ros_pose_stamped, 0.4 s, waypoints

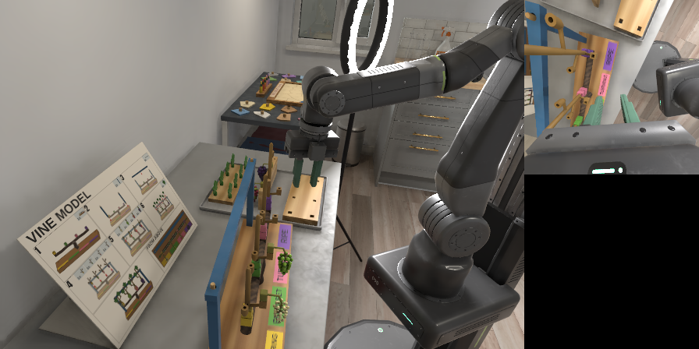R 373 -173 264, 5 0 -100, -98 17 -5, 32. Base. Camera 742 434 692, -34 -79 -51, -93 37 4
pose: {position: {x: 0.3731, y: -0.1727, z: 0.2644}, orientation: {x: -0.645, y: 0.764, z: -0.019, w: 0.019}}
gripper: {position: 0.0320}
base: {forward: 0.0000, left: 0.0000, turn_left: 0.000}

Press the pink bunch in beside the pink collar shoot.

pose: {position: {x: 0.3317, y: -0.2471, z: 0.2641}, orientation: {x: -0.387, y: 0.921, z: 0.040, w: -0.019}}
base: {forward: -0.0002, left: 0.0000, turn_left: 0.000}
